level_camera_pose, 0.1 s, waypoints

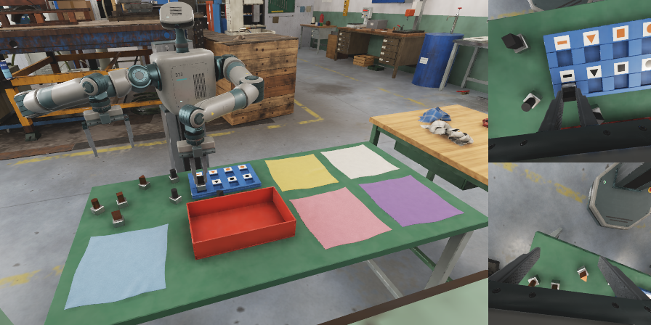R -540 495 974, 0 100 0, 87 0 49, 128. L -184 583 865, 0 100 0, 96 0 27, 25. Base. Camera 653, -1 51 86, 100 3 0
R365624493500600500587500549128 L454646466500600500596500527025 B500500500

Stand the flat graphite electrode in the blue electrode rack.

L454647466500600501596500527000
